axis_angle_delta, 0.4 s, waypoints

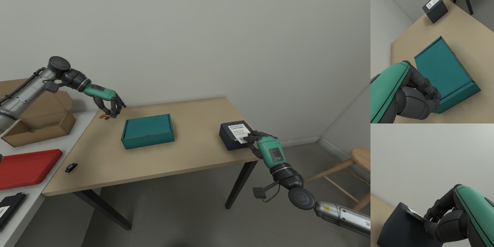R 546 -163 82, 82 29 -50, 47 17 87, 0, tips 16 40 124, 22 52 126, 5 52 125, -12 51 122, -27 49 109. L 552 404 152, 0 0 -100, -36 93 0, 0, tips 14 -40 124, 22 -49 125, 4 -50 125, -12 -51 122, -28 -90 109. Base. Head 10 29. Camera 171 15 452, 76 15 -63, 16 -99 -3

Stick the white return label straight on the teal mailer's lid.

right position: -0.1 0.0 2.9; rotation: 0.11 0.99 0.11 0.7; thumb: 0.2 2.0 -0.9; index: -0.2 -1.4 -0.6; middle: 0.0 -0.4 -0.2; ring: 0.1 -0.5 -0.2; little: 0.0 0.0 0.0
left position: 0.0 0.0 0.0; thumb: 0.0 -0.3 -0.1; index: 0.0 -0.1 0.0; middle: 0.1 0.1 0.0; ring: 0.0 0.0 0.0; little: 0.0 0.0 0.0
base: 0.0 0.0 0.0
